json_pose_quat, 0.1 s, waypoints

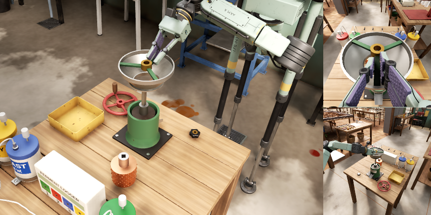R 752 -162 334, 85 0 -52, 0 -100 0, 12. Base. Camera 1479 342 902, -63 -41 -66, -58 81 6
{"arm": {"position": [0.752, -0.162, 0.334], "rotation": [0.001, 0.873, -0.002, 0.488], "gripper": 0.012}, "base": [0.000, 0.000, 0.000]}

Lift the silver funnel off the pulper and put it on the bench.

{"arm": {"position": [0.775, -0.076, 0.345], "rotation": [0.001, 0.887, -0.003, 0.462], "gripper": 0.000}}
